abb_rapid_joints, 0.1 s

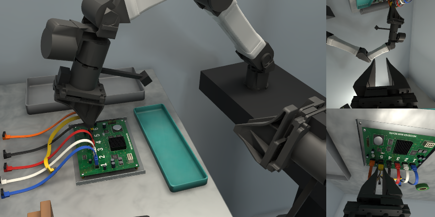R joints 7 43 61 56 96 14, 552 -251 54, 34 -7 -94, 15 99 -2, 13. L joints 17 4 146 -75 31 5, 374 46 189, 21 -97 13, 96 23 14, 30. Camera 705 410 548, -37 -74 -56, -90 43 3
T_ROB_R: MoveAbsJ [6.6,43.3,61.2,56.1,96.3,14.0], vmax, fine, tool0;
T_ROB_R: g_MoveTo 12.8;
T_ROB_L: MoveAbsJ [17.4,4.0,146.1,-75.1,30.5,5.0], vmax, fine, tool0;
T_ROB_L: g_MoveTo 30.2;

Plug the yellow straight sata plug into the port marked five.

T_ROB_R: MoveAbsJ [6.6,43.8,60.7,56.4,96.3,14.0], vmax, fine, tool0;
T_ROB_R: g_MoveTo 7.9;
